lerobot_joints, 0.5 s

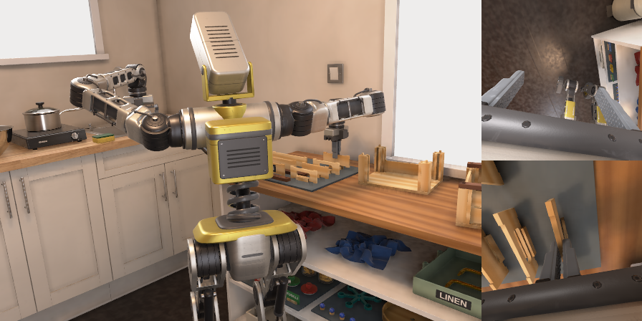R joints 112 79 -120 84 -85 82 -27, 408 -512 66, 0 0 -100, 51 -86 0, 6. L joints 125 49 -110 89 -68 98 -143, 463 275 251, 0 0 -100, 0 -100 0, 110. Torso joints 343. Base. Camera -1210 226 509, 95 -19 -25, -21 -98 -6
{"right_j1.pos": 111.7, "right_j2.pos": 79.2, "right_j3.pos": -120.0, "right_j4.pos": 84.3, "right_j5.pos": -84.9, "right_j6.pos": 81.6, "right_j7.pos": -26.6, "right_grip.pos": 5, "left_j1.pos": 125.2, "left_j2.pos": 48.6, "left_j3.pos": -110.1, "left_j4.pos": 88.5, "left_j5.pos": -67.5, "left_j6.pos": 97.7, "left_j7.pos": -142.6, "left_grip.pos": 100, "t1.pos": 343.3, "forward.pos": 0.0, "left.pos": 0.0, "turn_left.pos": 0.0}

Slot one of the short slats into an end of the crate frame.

{"right_j1.pos": 118.3, "right_j2.pos": 82.4, "right_j3.pos": -114.4, "right_j4.pos": 86.4, "right_j5.pos": -86.6, "right_j6.pos": 93.8, "right_j7.pos": -15.9, "right_grip.pos": 0, "left_j1.pos": 125.3, "left_j2.pos": 48.6, "left_j3.pos": -110.1, "left_j4.pos": 88.5, "left_j5.pos": -67.5, "left_j6.pos": 97.7, "left_j7.pos": -142.5, "left_grip.pos": 100, "t1.pos": 343.3, "forward.pos": -0.2, "left.pos": 0.0, "turn_left.pos": 0.0}
